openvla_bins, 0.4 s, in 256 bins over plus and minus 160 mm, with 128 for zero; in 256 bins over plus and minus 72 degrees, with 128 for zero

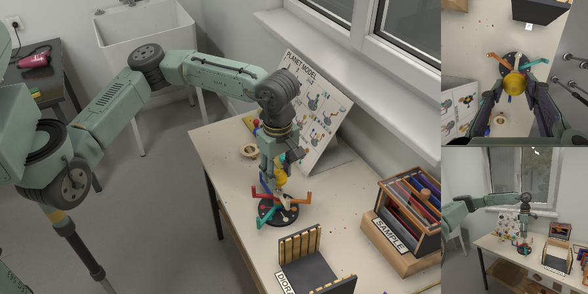R 142 68 892, 11 74 67, -86 40 -30, 41. Base. Camera 801, -11 -74 -66

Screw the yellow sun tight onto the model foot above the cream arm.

128 129 130 125 117 118 70 128 128 128
